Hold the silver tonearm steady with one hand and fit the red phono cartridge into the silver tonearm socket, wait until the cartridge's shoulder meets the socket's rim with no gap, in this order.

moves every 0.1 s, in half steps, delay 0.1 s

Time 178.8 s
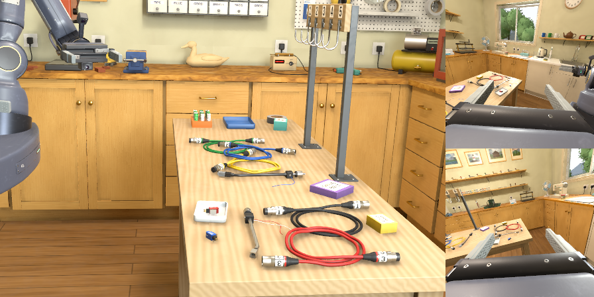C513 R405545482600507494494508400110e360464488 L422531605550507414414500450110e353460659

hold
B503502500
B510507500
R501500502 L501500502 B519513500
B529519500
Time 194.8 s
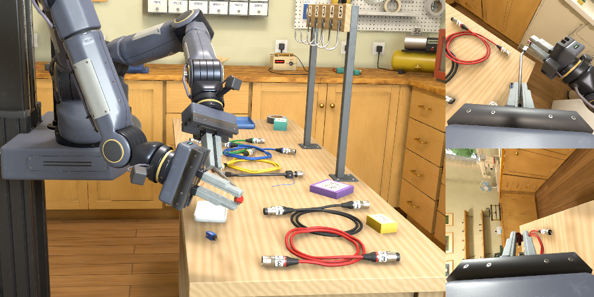C513 R510577477590530467468595498014e428488508 L498575515511571430416469456006e480513632

R498498506 L498498501
hold
hold
hold
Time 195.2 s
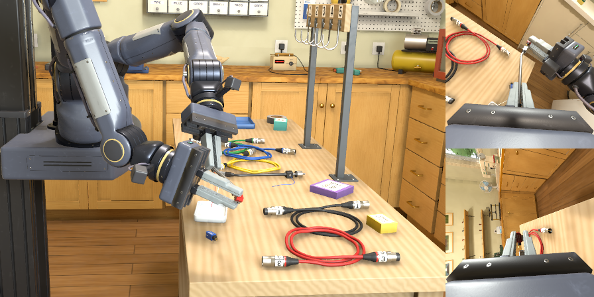C513 R510577478590530467468595498014e428488508 L498575515511571430416469456006e480513631

hold
hold
hold
hold
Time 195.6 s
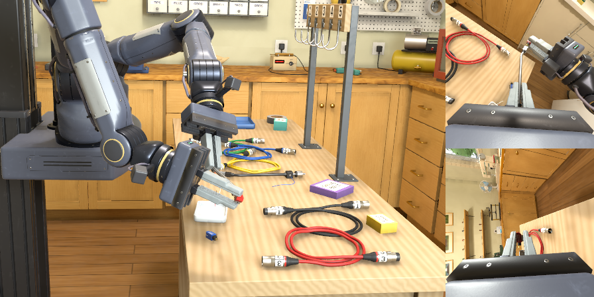C513 R510577478590530467468595499014e428488508 L498575515511571430416469456006e480513631

hold
hold
hold
R497500503
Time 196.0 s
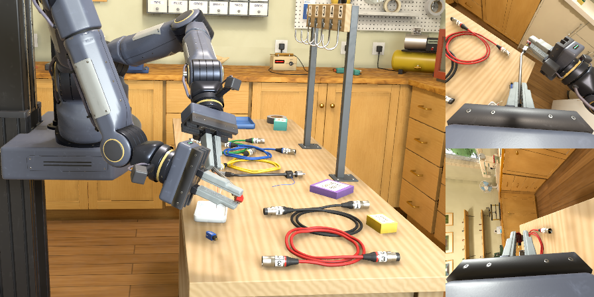C513 R510577478590530467468595499014e428488508 L498575515511571430416469456006e480513631

R495502505499498502500
R494502509
R495500511
R497498512
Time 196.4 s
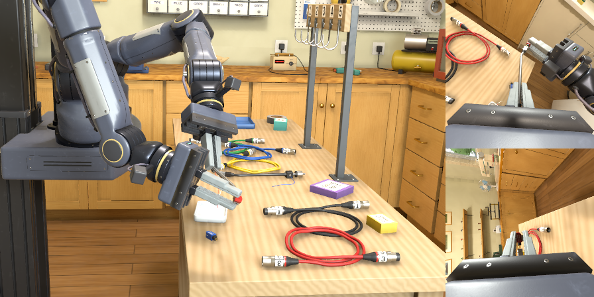C513 R509578479590531468467594498014e428488508 L498575515511571430416469456006e480513631

R498496508
R498498506
R499498504
hold
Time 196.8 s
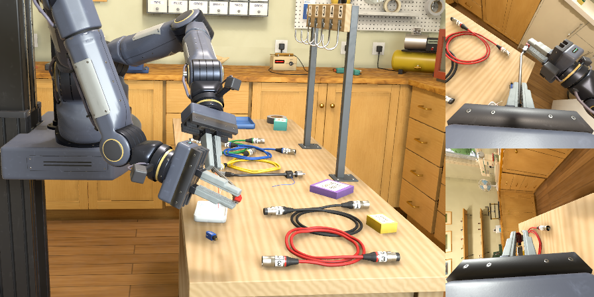C513 R509578480590531468467594498014e428487508 L498575515511571430416469456006e480513631

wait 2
R498498501502500501500
R499498504
R498496506
R498496508
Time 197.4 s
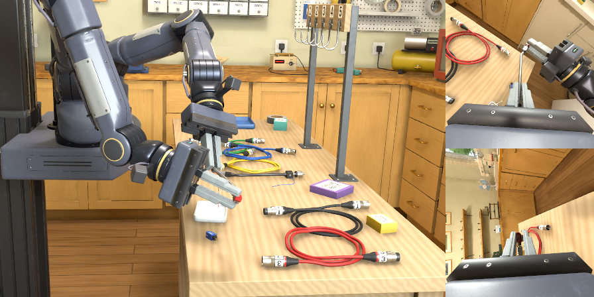C513 R509578480589531468467594499014e428487508 L498575515511571430416469456006e480513631

R498498508
R497498510
R497498510
R497496512500498500500 L498498501500500500500
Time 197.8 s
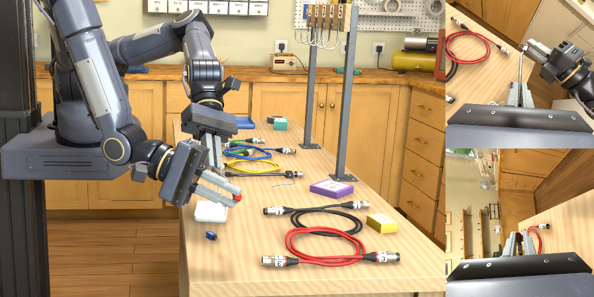C513 R509578481589531468467594499014e428487508 L498575516511571430416469456006e480513632

R497498512502496501500
R496498514 L498498499
R496498514502496501500
R498496516502494501500
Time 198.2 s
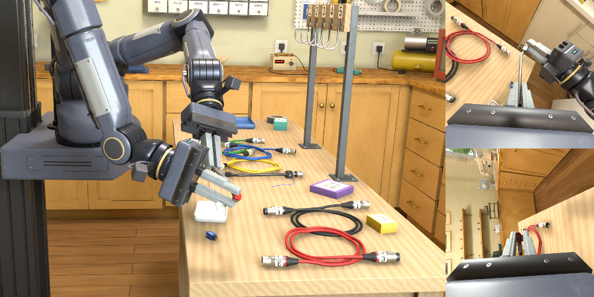C513 R509578482589532468466594499014e428487509 L498575516511571431416469455006e480512632

R498496516
R497498518502494501500
hold
R495498517502494499500
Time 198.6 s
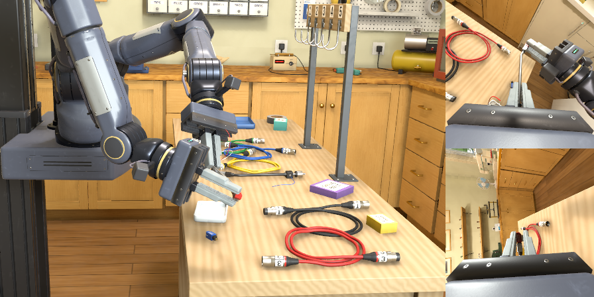C513 R509578483590532470466594499014e428486509 L498575516511571431416470455006e480512632

hold
hold
hold
hold
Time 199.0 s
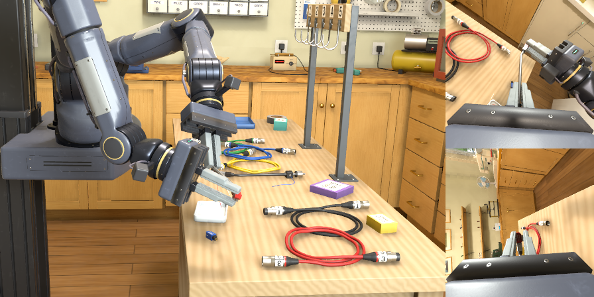C513 R509578483590532470466594499014e428487509 L497575516511572431416470455006e480512632

hold
hold
hold
hold
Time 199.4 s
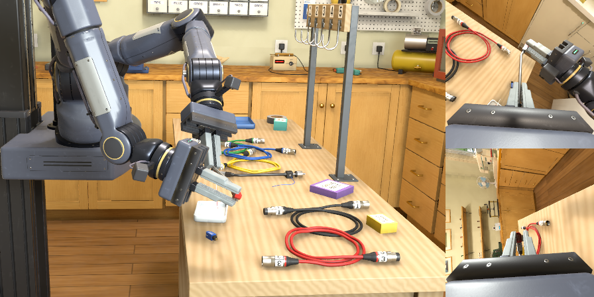C513 R509578483590532470466594499014e428487509 L497575516511572431416470455006e480512632

hold
R496498515
R497498518
R497498520502494501500
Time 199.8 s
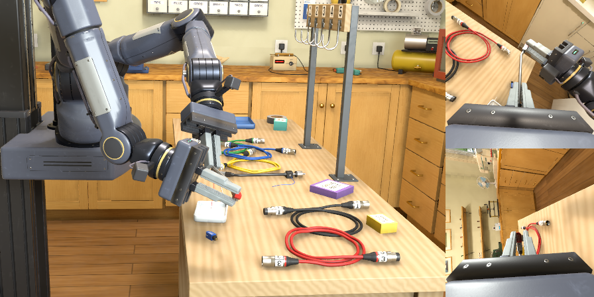C513 R509578484590532470466594499014e428487509 L497575516511572431416470455006e480512632

hold
R495496519
hold
hold
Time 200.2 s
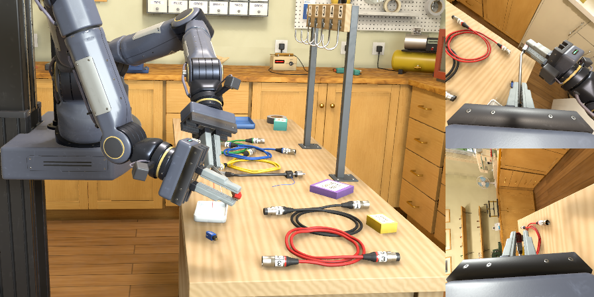C513 R509578484590532470466594498014e428486509 L497575517511572431416470455006e480512632

R497498518
hold
hold
hold
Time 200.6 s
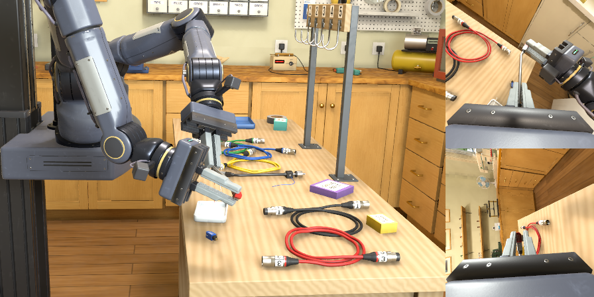C513 R509578484590532470466594498014e428486509 L497575517511572431416470455006e480512632

hold
hold
hold
hold
